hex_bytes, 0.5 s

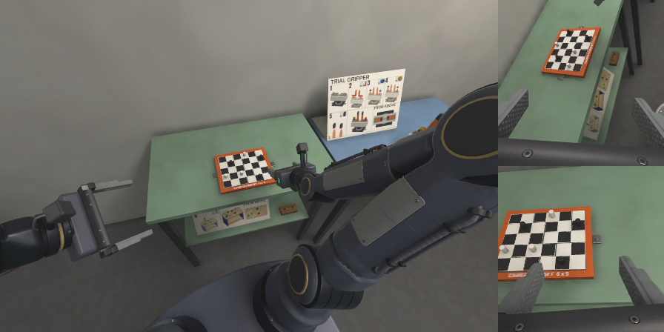R 116 554 433, -23 62 75, 96 0 29, 80. L -250 412 210, 52 59 62, 44 43 -79, 110. Camera 1528, 0 78 62, 100 0 0

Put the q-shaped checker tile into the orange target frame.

done
